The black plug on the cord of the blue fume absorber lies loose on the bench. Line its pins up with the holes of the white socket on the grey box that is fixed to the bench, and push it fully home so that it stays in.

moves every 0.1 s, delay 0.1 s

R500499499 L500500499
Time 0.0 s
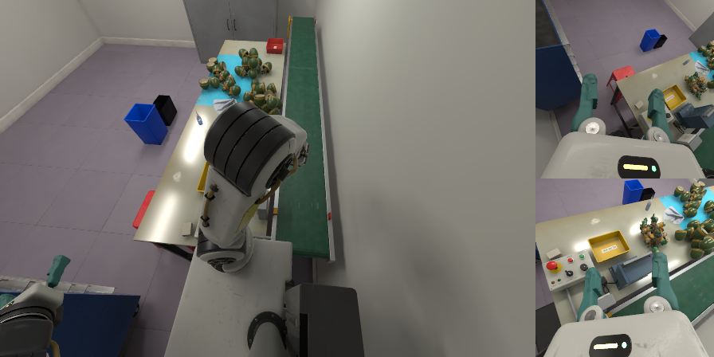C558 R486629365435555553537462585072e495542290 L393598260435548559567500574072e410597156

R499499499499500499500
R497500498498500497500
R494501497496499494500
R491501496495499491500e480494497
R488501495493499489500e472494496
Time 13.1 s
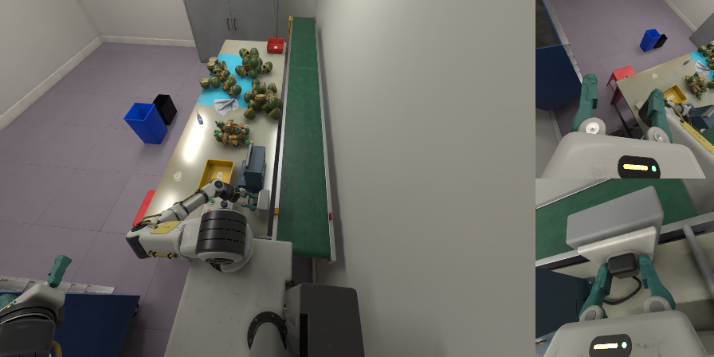C558 R486705348582557495492502400035e416638287 L394597260435548559567500574072e411597156

hold
R504499499 L498500499
hold
R503499499499501499500
R500499499
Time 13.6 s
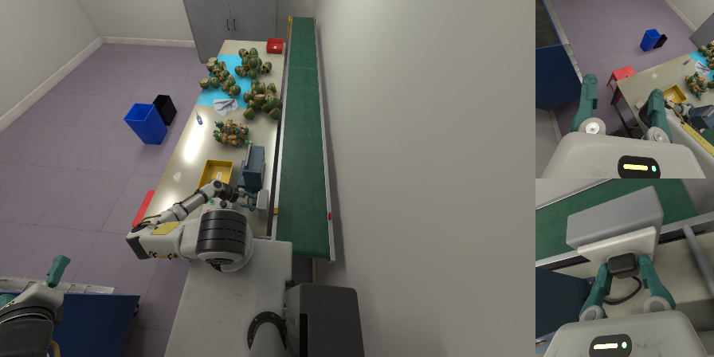C558 R485705348582557494492502400035e416638288 L393598260435548559567500574072e411597156

R498499499
hold
hold
hold
R499499499499501500519
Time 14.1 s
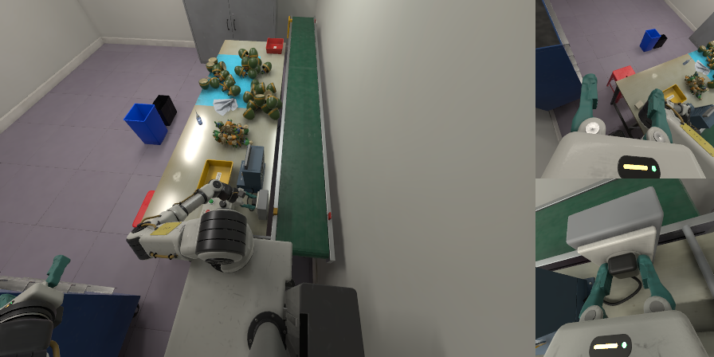C558 R485705348583556494492502400035e415638288 L393598260435548559567500574072e410597156

R500499499
hold
hold
hold
R502499499500500500500
hold
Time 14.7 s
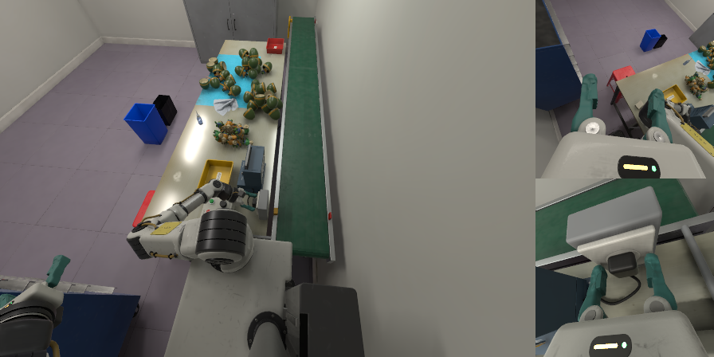C558 R485705348583556493491501400054e415638288 L393598260435548559567500574072e411597157

R500499500 L501499499
R496495500
R491490500
R486483500
R483478501
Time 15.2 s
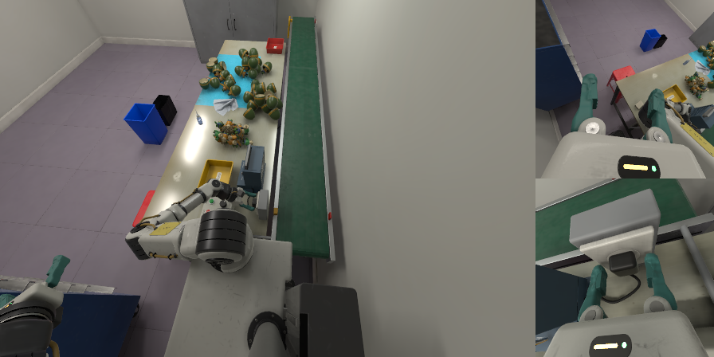C558 R483704348583556493491501400054e415637287 L393598260435548559567500574072e410597156

R480472502
R479468502
R480468502
R484471501
R488477501
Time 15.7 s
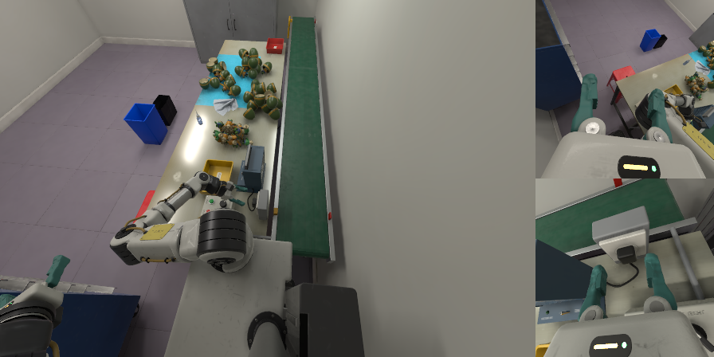C558 R473689349582556494492501400054e411628282 L393598260435548559567500574072e411597156

R492483501
R496490500
hold
hold
hold
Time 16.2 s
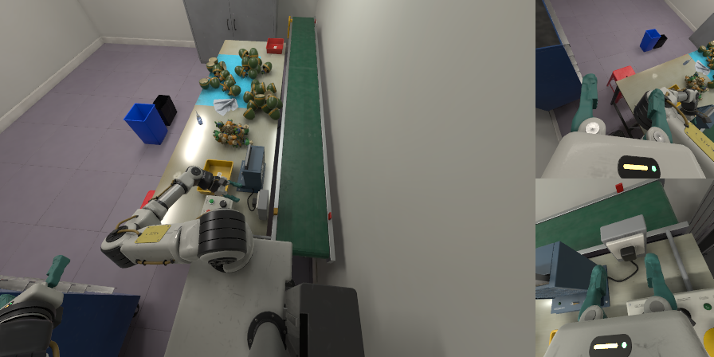C558 R469683349583556493491501400054e410626281 L393598260435548559567500574072e411597156

hold
hold
R501500499
hold
hold
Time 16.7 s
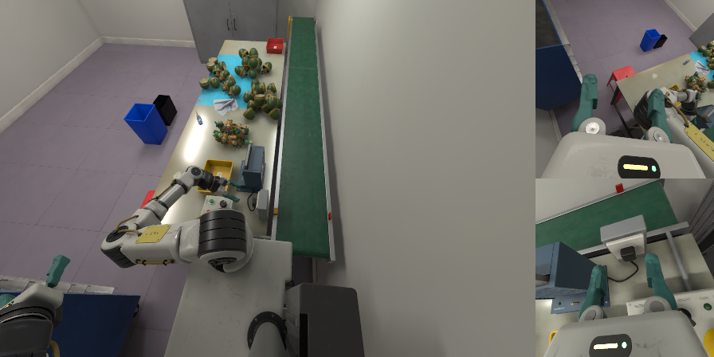C558 R470684349583556493491501400054e410626281 L393598260435548559567500574072e411597156

hold
hold
hold
hold
hold
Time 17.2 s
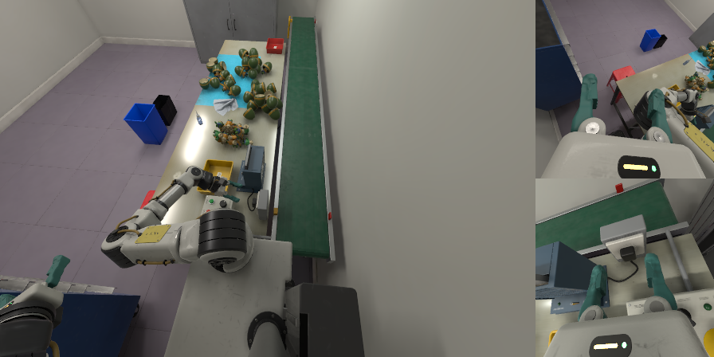C558 R470684349583556493491501400054e410627281 L393598260435548559567500574072e411597156

done
